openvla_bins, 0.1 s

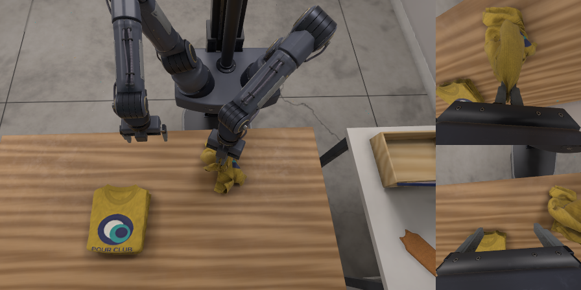R -238 -23 913, -6 37 93, 100 -4 8, 110. L 10 52 921, -15 57 81, 92 38 -9, 8. Base. Camera 1892, 6 -37 -93

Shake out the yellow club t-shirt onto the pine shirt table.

128 128 128 128 128 128 255 131 121 110 119 124 127 15 128 128 128
